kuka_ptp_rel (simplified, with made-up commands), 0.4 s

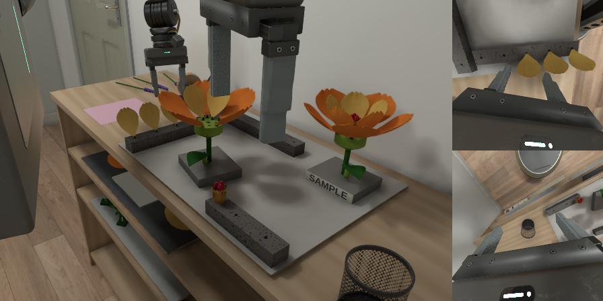R joints 142 37 -102 138 -70 42 -166, 343 -217 1243, 0 0 -100, 0 100 0, 110. L joints 119 70 -129 106 -69 17 -147, 432 468 1023, 0 -22 -98, -100 3 0, 65. Torso joints 811. Base. Camera 201 -524 1371, 33 82 -47, 93 -37 1

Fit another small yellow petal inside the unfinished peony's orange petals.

R: PTP_REL {A1 -0.01, A2 -0.05, A3 0.00, A4 -0.03, A5 0.00, A6 -0.01, A7 0.01}
L: PTP_REL {A1 -2.88, A2 -0.65, A3 -0.21, A4 -0.58, A5 2.61, A6 -1.19, A7 -0.44}
